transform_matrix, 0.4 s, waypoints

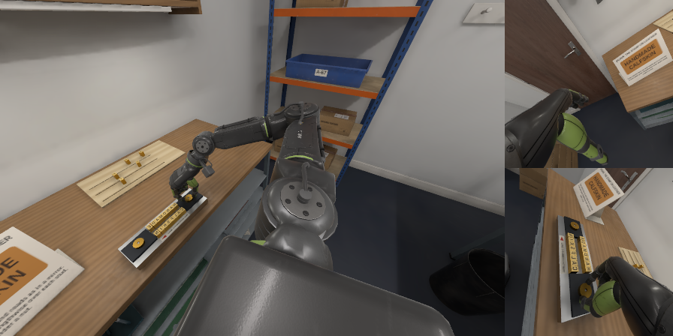R 399 -359 47, 0 -1 -100, 72 69 -1, 13, tips 15 28 124, 15 66 125, 7 45 63, -10 41 57, -22 41 52. L 349 352 344, 0 0 -100, -100 0 0, 96, tips 15 12 123, 21 -106 124, 4 -106 125, -13 -107 122, -28 -104 102. Base. Head -70 42. Camera 49 -78 537, 25 -70 -67, -94 -34 0
right matrix: -0.689 0.725 -0.004 0.399 0.725 0.689 -0.006 -0.359 -0.002 -0.007 -1.000 0.047; gripper: 0.013; thumb: 0.015 0.028 0.124; index: 0.015 0.066 0.125; middle: 0.007 0.045 0.063; ring: -0.010 0.041 0.057; little: -0.022 0.041 0.052
left matrix: 0.000 -1.000 -0.002 0.349 -1.000 0.000 -0.001 0.352 0.001 0.002 -1.000 0.344; gripper: 0.096; thumb: 0.015 0.012 0.123; index: 0.021 -0.106 0.124; middle: 0.004 -0.106 0.125; ring: -0.013 -0.107 0.122; little: -0.028 -0.104 0.102
base: 0.000 0.000 0.000
head: -1.222 0.738

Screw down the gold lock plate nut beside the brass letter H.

right matrix: -0.196 0.981 -0.010 0.398 0.981 0.196 -0.003 -0.359 -0.001 -0.010 -1.000 0.046; gripper: 0.000; thumb: 0.017 0.041 0.120; index: 0.017 0.053 0.122; middle: 0.007 0.045 0.062; ring: -0.011 0.042 0.057; little: -0.021 0.041 0.052
left matrix: 0.000 -1.000 -0.001 0.349 -1.000 0.000 -0.001 0.351 0.001 0.001 -1.000 0.344
